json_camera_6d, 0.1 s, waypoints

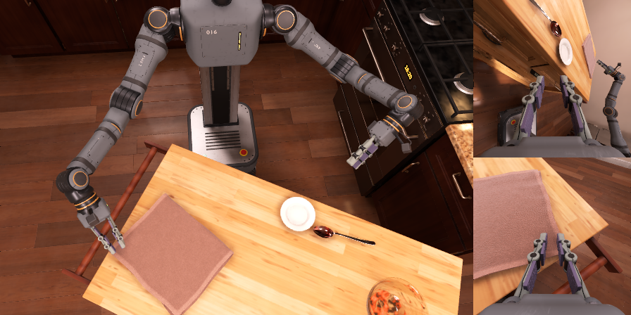R -361 261 958, 40 86 33, -83 48 -27, 18. L 388 13 1047, -63 73 25, -60 -27 -75, 30. Camera 1948, 3 -44 -90
{"right": {"position": [-0.361, 0.261, 0.958], "rotation": [0.389, 0.164, -0.906, -0.832, 0.485, -0.269], "gripper": 0.018}, "left": {"position": [0.388, 0.013, 1.047], "rotation": [0.482, 0.629, -0.610, -0.604, -0.266, -0.751], "gripper": 0.030}}

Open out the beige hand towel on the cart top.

{"right": {"position": [-0.365, 0.258, 0.953], "rotation": [0.391, 0.111, -0.914, -0.808, 0.517, -0.283], "gripper": 0.018}, "left": {"position": [0.388, 0.013, 1.047], "rotation": [0.483, 0.630, -0.608, -0.604, -0.262, -0.753], "gripper": 0.030}}
